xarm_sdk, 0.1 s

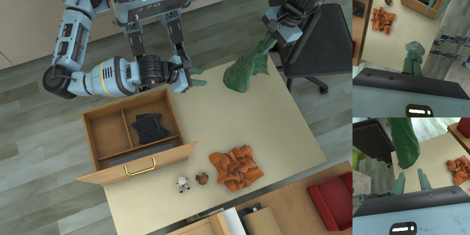R 471 18 1049, 10 80 -59, 99 -11 1, 34. L 502 203 1173, 9 -34 -94, -99 -13 -4, 2. Base. Camera 902 -242 2017, -31 13 -94, 35 94 1
right.set_servo_cartesian([471.1, 17.8, 1049.5, 179.0, -53.5, 84.3])
right.set_gripper_position(265)
left.set_servo_cartesian([501.7, 203.3, 1172.8, -177.3, -20.4, -83.2])
left.set_gripper_position(13)
base.move(0.0, 0.0, 0.0)

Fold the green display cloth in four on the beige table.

right.set_servo_cartesian([471.0, 11.8, 1034.5, 179.2, -59.2, 83.1])
left.set_servo_cartesian([499.8, 209.5, 1180.2, -180.4, -14.3, -80.8])
left.set_gripper_position(0)
base.move(0.1, 0.0, 0.0)
